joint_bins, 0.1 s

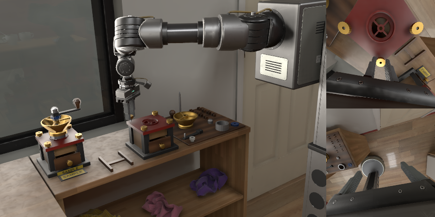R joints 130 40 -115 119 -77 27 166, 454 -282 368, 0 0 -100, 0 -100 0, 110. L joints 97 61 -116 90 -70 3 151, 488 509 140, 0 0 -100, -53 85 0, 24. Torso joints 804. Base. Camera -781 1090 674, 81 -47 -35, -52 -85 -5

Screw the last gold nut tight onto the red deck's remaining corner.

128 128 128 128 128 128 128 255 127 128 128 127 129 128 128 0 128 128 128 128
